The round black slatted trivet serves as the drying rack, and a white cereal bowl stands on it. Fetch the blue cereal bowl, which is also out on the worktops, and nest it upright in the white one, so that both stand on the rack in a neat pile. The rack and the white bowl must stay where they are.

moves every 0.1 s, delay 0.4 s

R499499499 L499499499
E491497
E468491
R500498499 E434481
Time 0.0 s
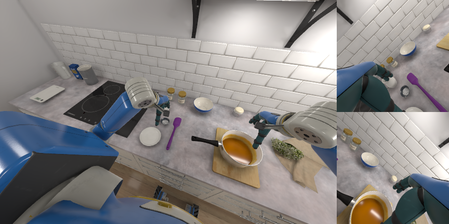C548 R578593310500600500539500592096t515488623i521606624m504606625e620584234 L488598339500600500461500408096t515512623i521394624m504394625e417606310 E523548

E400472
E374464
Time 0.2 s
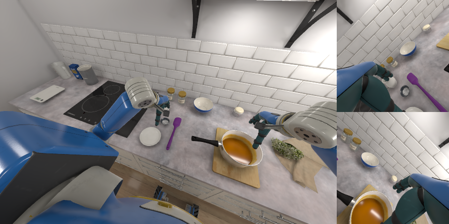C548 R578593310500600500539500592096t515488623i521606624m504606625e620584234 L488598339500600500461500408096t515512623i521394624m504394625e417606309 E523548

E361460
E362460
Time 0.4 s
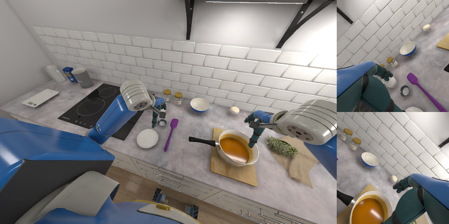C546 R573593315500600500533500594096t515488623i521606624m504606625e619584242 L481599338500600500467500405096t515512623i521394624m504394625e412606304 E519546

E378465
E408474
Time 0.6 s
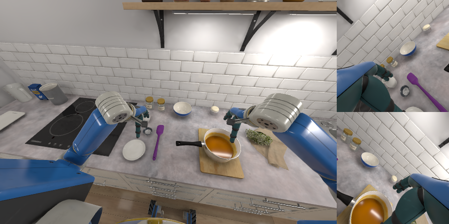C543 R553594329500600500512500599096t515488623i521606624m504606625e614585267 L458600332500600500488500401096t515512623i521394624m504394625e399607284 E507543

E444484
hold
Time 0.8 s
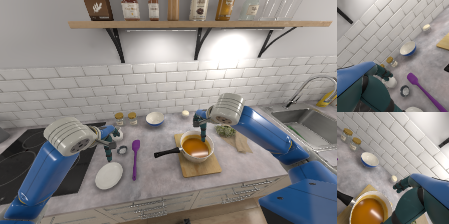C538 R522596341500600500482500598096t515488623i521606624m504606625e598587300 L430602315500600500518500402096t515512623i521394624m504394625e387609252 E490538

hold
hold
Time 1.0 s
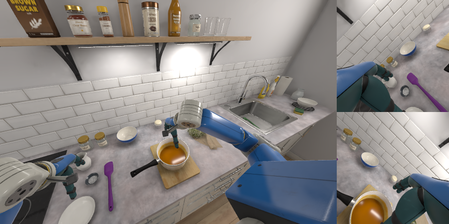C534 R492598343500600500457500590096t515488623i521606624m504606625e576589323 L410603295500600500543500410096t515512623i521394624m504394625e385611222 E475534

hold
hold
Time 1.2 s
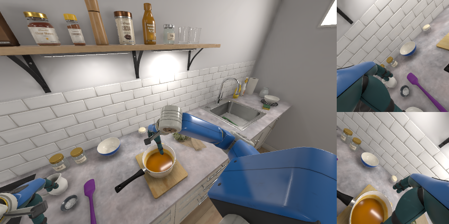C532 R478598342500600500447500585096t515488623i521606624m504606625e564590332 L402604284500600500553500416096t515512623i521394624m504394625e386611209 E468532

hold
L499502511503502501500t500494501i500506501m500507500e493492497
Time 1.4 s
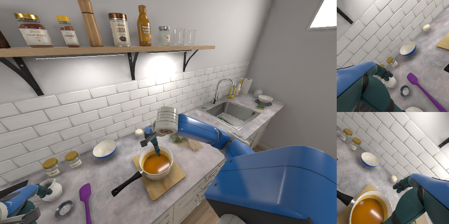C531 R476599341500600500445500584096t515488623i521606624m504606625e562590333 L401604282500600500555500417096t515512623i521394624m504394625e387612207 E467531

L498506523505503502500t500489501i500512501m500512500e484483494
L495510534507504503500t500487501i500514501m500512500e484482496
L494512541509506504500t500488500i500511500m500512500
L494514547510507504500t500488500i500511500m500512500
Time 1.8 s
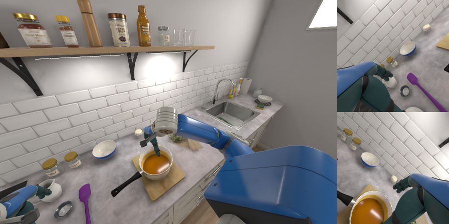C531 R476599341500600500445500584096t515488623i521606624m504606625e562590333 L401604282500600500555500417096t515512623i521394624m504394625e387612207 E467531

L495515551511507504500t500488500i500511500m500512500e511512513
L494515552512507505500t500487500i500511500m500512500e514514515
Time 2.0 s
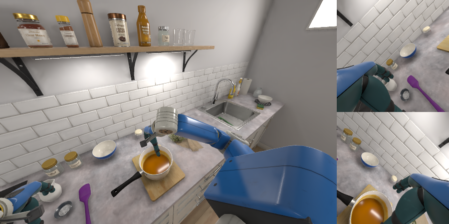C531 R476598341500600500445500584096t515488623i521606624m504606625e562590333 L401605287499600503553503415090t515506624i521401626m504400625e384608206 E467531

L494516553512508505500t500499500i500502500m500503500
L494517553512508505500t500491499i500506499m500503499
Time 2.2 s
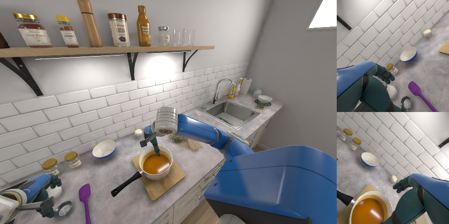C531 R476598341500600500445500584096t515488623i521606624m504606625e562590333 L400608295496600508550509414074t515498625i521410626m504408625e382606206 E467531

L493518553512507505500t500498500i500504500m500505500
L493519552511507505500t500496500m500505500
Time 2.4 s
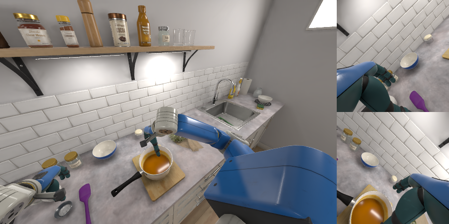C531 R476598341500600500445500584096t515488623i521606624m504606625e562590333 L398611305494599515546516413059t515491624i521417626m504416625e384608209 E467531

L493521551511507505500t500495500i500504500m500501500
L494523549510506504500t501479495i500514497m500505498
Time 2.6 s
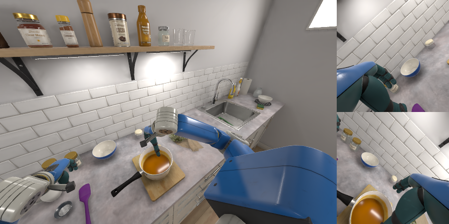C531 R476598341500600500445500584096t515488623i521606624m504606625e562590333 L397614316492597523540525412049t515485625i521421626m504421625e386610212 E467531

L494525546509505503500t500495499i500504499m500503499
L495524540508504503500t500505501i500496501m500500501
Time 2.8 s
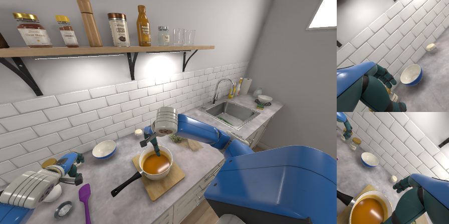C531 R476598341500600500445500584096t515488623i521606624m504606625e562590333 L395618328490595531535533412043t515482624i521424625m504423625e388612216 E467531

L496523533507504503500
L497519525505503502500
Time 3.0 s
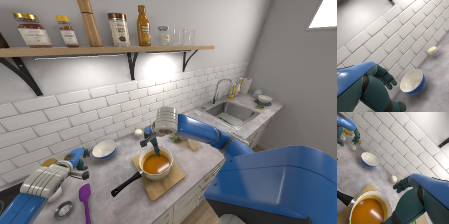C531 R476598341500600500445500584096t515488623i521606624m504606625e562590333 L394622339489592538529540413040t515481624i521426626m504425625e390613220 E467531

L497514519503502501500
L499507510502501501500
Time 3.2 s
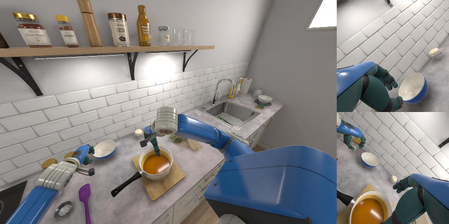C531 R476598341500600500445500584096t515488623i521606624m504606625e562590333 L392628348488589544525545414023t516469622i521434624m504428624e393613225 E467531

hold
hold
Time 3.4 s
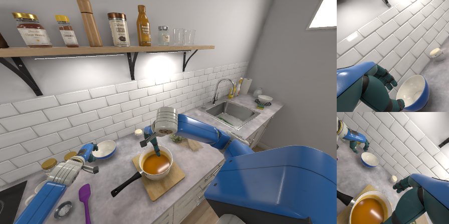C532 R476598341500600500445500584096t515488623i521606624m504606625e562590333 L391632356488587548522549416036t515478624i521428626m504426625e395614229 E467531

hold
hold
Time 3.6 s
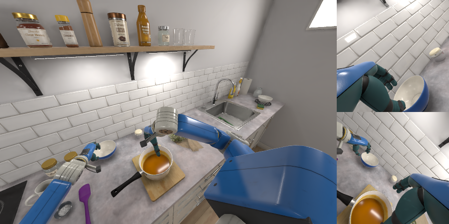C532 R476598341500600500445500584096t515488623i521606624m504606625e562590333 L391636360488586550520551417038t515480624i521427626m504426625e397613232 E467531

hold
L500498499
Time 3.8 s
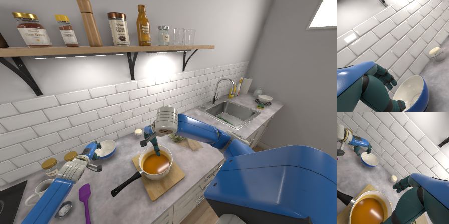C532 R476598341500600500445500584096t515488623i521606624m504606625e562590333 L391637361488585551520552417038t515480624i521426626m504426626e398614233 E467531

L499497498
hold
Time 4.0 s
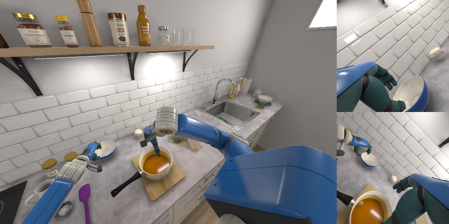C531 R476598341500600500445500584096t515488623i521606624m504606625e562590333 L391637361487585551520552417038t515480624i521426626m504426626e398614233 E467531

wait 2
L500509501t500496500i500505500m500505500
L500520504500500499500t500489498i500508498m500504499
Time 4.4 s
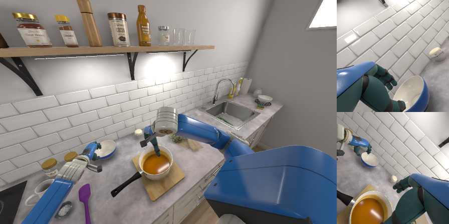C532 R476598341500600500445500584096t515488623i521606624m504606625e562590333 L391637361488585551520552417038t515480624i521426626m504426626e398614233 E467531

L499529505t500496500i500504500m500504500
L499531506t501489498i500508499m500504499
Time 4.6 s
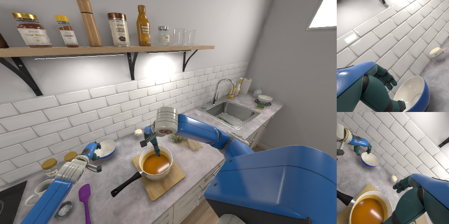C532 R476598341500600500445500584096t515488623i521606624m504606625e562590333 L390636361487585551520552417038t515480624i521426626m504426626e397614233 E467531

L499530505t500503500i500499500m500500501
L499525504t500503501i500498500m500500501
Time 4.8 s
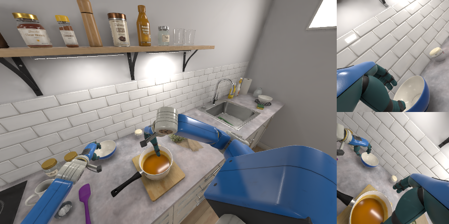C531 R476598341500600500445500584096t515488623i521606624m504606625e562590333 L390637361487585551520552417037t515479624i521427626m504427626e398614233 E467531

L499518503m500499500
L500513502
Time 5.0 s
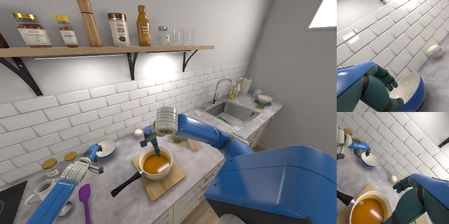C531 R476598341500600500445500584096t515488623i521606624m504606625e562590333 L390643363488585551520552417026t515473624i521433625m504430625e400615234 E467531

Lt500501500
L500501499
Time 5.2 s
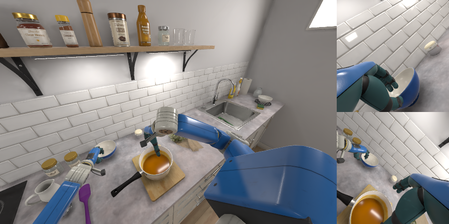C532 R476598341500600500445500584096t515488623i521606624m504606625e562590333 L390650364488585551520552417021t516470623i521435625m504432625e403616236 E467531

hold
hold
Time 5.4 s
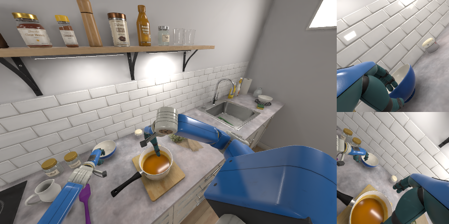C532 R476598341500600500445500584096t515488623i521606624m504606625e562590333 L390655365488585551520552417028t515474624i521432625m504431626e404616237 E467531

hold
Lt500495500i500504500m500505500
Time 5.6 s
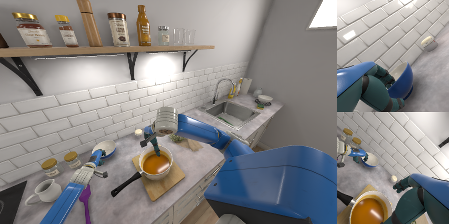C532 R476598341500600500445500584096t515488623i521606624m504606625e562590333 L390656365488585551520552417028t515475625i521432625m504431625e405616238 E467531

hold
Lt500495500i500504500m500505500
Lt500496500i500504500m500505500
Lt500496500i500504500m500505500
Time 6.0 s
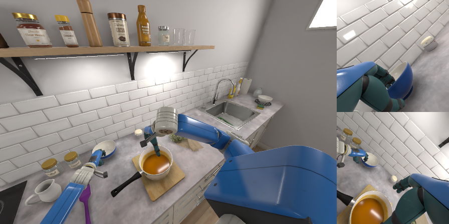C532 R476598341500600500445500584096t515488623i521606624m504606625e562590333 L390657365488585551520552417029t515475624i521432625m504431625e405616238 E467531

Lt500496500i500505500m500505500
Lt500496500i500505500m500505500
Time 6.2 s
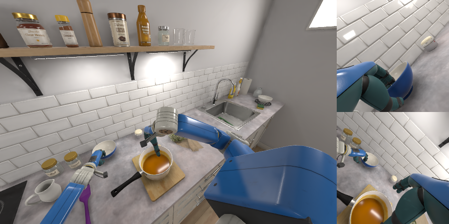C532 R476598341500600500445500584096t515488623i521606624m504606625e562590333 L390657365488585551520552417021t515471624i521435625m504435625e405616238 E467531

Lt499496500i500505500m500505500
Li500505500m500505500
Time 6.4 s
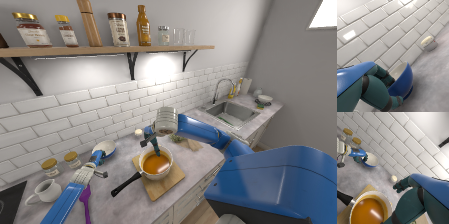C532 R476598341500600500445500584096t515488623i521606624m504606625e562590333 L390657365488585551520552417016t516469624i521437625m504438625e405616238 E467531

Lt500498500i500501500m500501500
Lt502484494i499509496m500505497
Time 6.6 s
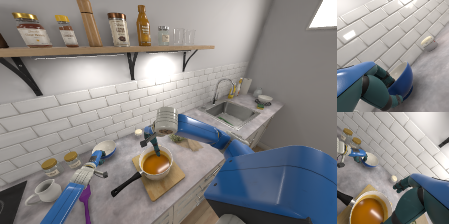C532 R476598341500600500445500584096t515488623i521606624m504606625e562590333 L390657365488585551520552417011t516467624i521440625m504441625e405616238 E467531

Lt504469486i499518491m500509494
Lt505461478i498524487m501513492
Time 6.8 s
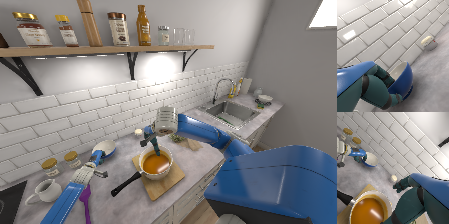C532 R476598341500600500445500584096t515488623i521606624m504606625e562590333 L390657365488585551520552417008t515466625i521442626m504443626e405616238 E467531

Li498523488
L501494498i497523488m501513494
L501488498t504464480
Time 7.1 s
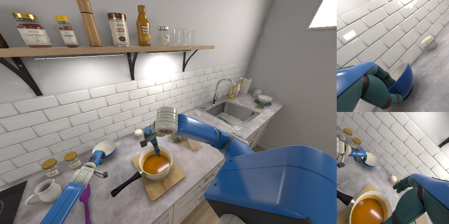C532 R476598341500600500445500584096t515488623i521606624m504606625e562590333 L389657365488585551520552417006t515465625i521443625m504443626e405616238 E467531

L500480496502500500500i498524488
L500471495505500501500
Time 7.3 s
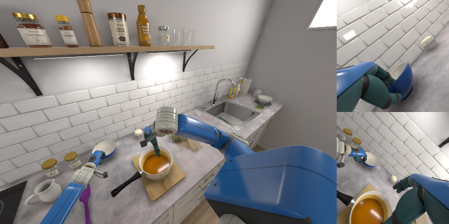C532 R476598341500600500445500584096t515488623i521606624m504606625e562590333 L389657365488585551520552417003t516463624i523445625m504444624e405616238 E467531

L501465493509500502500e497505487
L502456492514500504500e503509485
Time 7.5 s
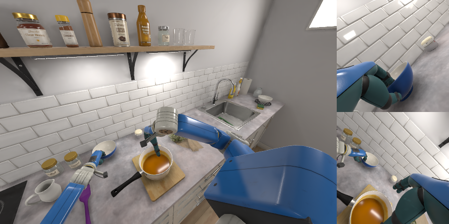C531 R476598341500600500445500584096t515488623i521606624m504606625e562590333 L390656365488585551520552417002t516462624i521445625m506445624e405616238 E467531

L503450490516500504500
L503444490515500504500
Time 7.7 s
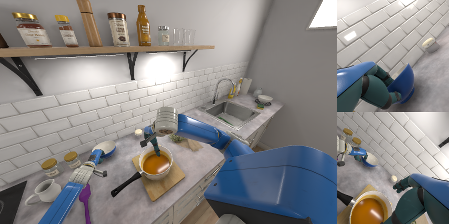C532 R476599341500600500445500584096t515488623i521606624m504606625e562590333 L390653365488585552520553418001t516461623i521445624m506445624e404616237 E467531

L503443486511500503500
L502446478506499502500
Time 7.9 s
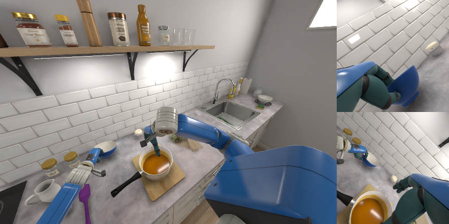C532 R476599341500600500445500584096t515488623i521606624m504606625e562590333 L390647364487582556520557420000t515461623i521446624m506445625e404617234 E467531

L502457466503497501500t507466481i498522489
L503471454502495500500
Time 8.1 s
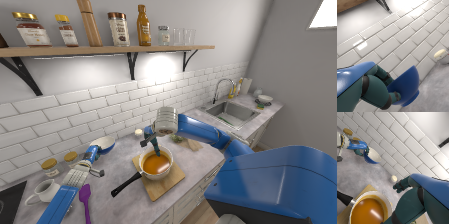C532 R476599341500600500445500584096t515488623i521606624m504606625e562590333 L390637363485575564518566427000t515461623i521446624m506445625e405620230 E467531

L503483446501495500500
L503490443501494500500
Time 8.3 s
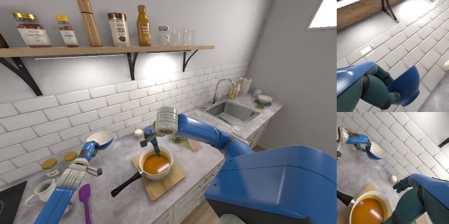C532 R476599341500600500445500584096t515488623i521606624m504606625e562590333 L391626361483570570516572432000t514461623i521446624m506445625e404621228 E467531

L503494448501495500500e509510458
L503496454501495500500m499513493e510508462
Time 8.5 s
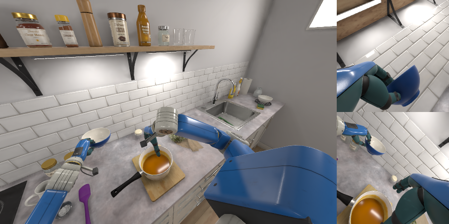C532 R476599341500600500445500584096t515488623i521606624m504606625e562590332 L391617355481569570517573434000t515461623i521446624m506445625e402621223 E467531

L502496464501496500500
L502498472500497500500
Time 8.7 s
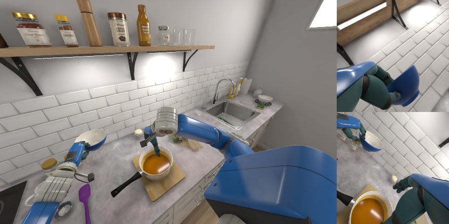C532 R476599341500600500445500584096t515488623i521606624m504606625e562590333 L392613344479568570520573435000t515461623i521446624m506445625e404624215 E467531

L501498482t507466481m497514492
L501498490
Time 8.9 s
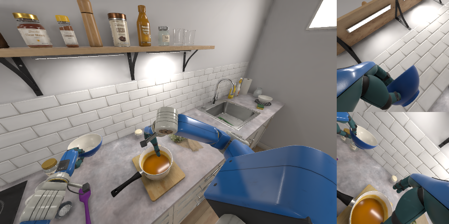C531 R476599341500600500445500584096t515488623i521606624m504606625e562590333 L392612334476568569522573436000t515461623i521446624m506445625e406626206 E467531

hold
Li499522488m504509495
